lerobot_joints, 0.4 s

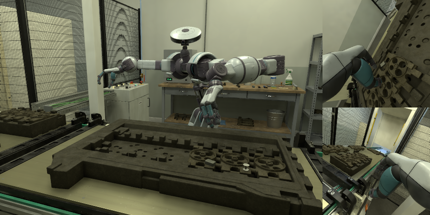R joints 110 62 -87 131 32 -90 102, 697 -258 1171, 42 0 -91, 79 -50 37, 65, tips 22 15 153, 29 101 154, 5 101 155. L joints 98 113 -80 114 -122 63 -149, 428 794 1101, -15 31 -94, -90 -44 0, 24, tips 22 -28 153, 22 -88 154, 9 -55 92. Torso joints 497. Camera 1096 1595 1411, -43 -87 -23, -90 44 0
{"right_j1.pos": 110.5, "right_j2.pos": 61.9, "right_j3.pos": -86.9, "right_j4.pos": 130.6, "right_j5.pos": 32.0, "right_j6.pos": -90.4, "right_j7.pos": 101.6, "right_grip.pos": 55, "right_thumb_x.pos": 21.6, "right_thumb_y.pos": 15.2, "right_thumb_z.pos": 153.1, "right_index_x.pos": 29.5, "right_index_y.pos": 100.8, "right_index_z.pos": 154.5, "right_middle_x.pos": 5.5, "right_middle_y.pos": 100.7, "right_middle_z.pos": 154.6, "left_j1.pos": 97.6, "left_j2.pos": 112.6, "left_j3.pos": -80.1, "left_j4.pos": 113.7, "left_j5.pos": -122.4, "left_j6.pos": 62.6, "left_j7.pos": -149.4, "left_grip.pos": 20, "left_thumb_x.pos": 21.6, "left_thumb_y.pos": -27.6, "left_thumb_z.pos": 153.0, "left_index_x.pos": 22.2, "left_index_y.pos": -88.5, "left_index_z.pos": 154.5, "left_middle_x.pos": 8.9, "left_middle_y.pos": -54.6, "left_middle_z.pos": 92.4, "t1.pos": 497.2}

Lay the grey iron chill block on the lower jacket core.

{"right_j1.pos": 110.4, "right_j2.pos": 61.8, "right_j3.pos": -87.0, "right_j4.pos": 130.5, "right_j5.pos": 31.9, "right_j6.pos": -90.4, "right_j7.pos": 101.6, "right_grip.pos": 55, "right_thumb_x.pos": 22.5, "right_thumb_y.pos": 15.9, "right_thumb_z.pos": 153.0, "right_index_x.pos": 29.5, "right_index_y.pos": 101.2, "right_index_z.pos": 154.5, "right_middle_x.pos": 5.5, "right_middle_y.pos": 101.0, "right_middle_z.pos": 154.6, "left_j1.pos": 97.8, "left_j2.pos": 116.1, "left_j3.pos": -78.7, "left_j4.pos": 117.9, "left_j5.pos": -120.6, "left_j6.pos": 64.6, "left_j7.pos": -149.6, "left_grip.pos": 20, "left_thumb_x.pos": 21.7, "left_thumb_y.pos": -28.0, "left_thumb_z.pos": 153.0, "left_index_x.pos": 22.1, "left_index_y.pos": -88.2, "left_index_z.pos": 154.5, "left_middle_x.pos": 8.9, "left_middle_y.pos": -54.7, "left_middle_z.pos": 92.6, "t1.pos": 497.8}
